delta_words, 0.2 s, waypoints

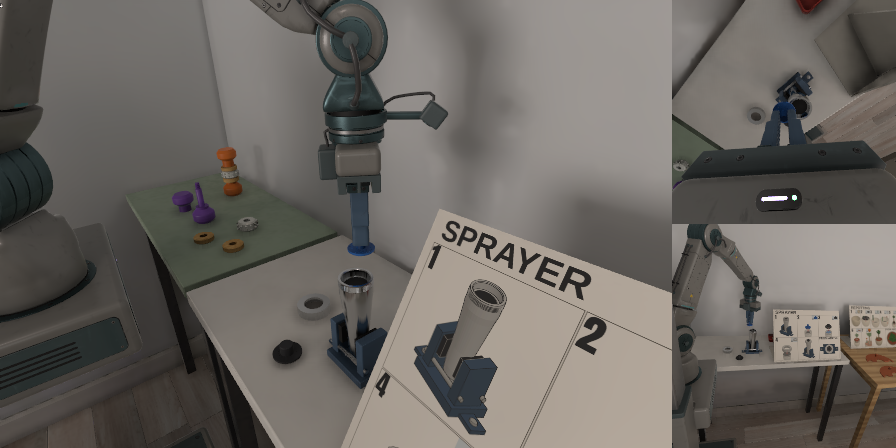R 17 220 449, 0 100 0, -3 0 -100, 11. Base. Camera 411, -3 42 91, 100 6 0

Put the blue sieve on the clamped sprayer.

R left 9 down 10 near 23 cw 2 close 4 B500500500
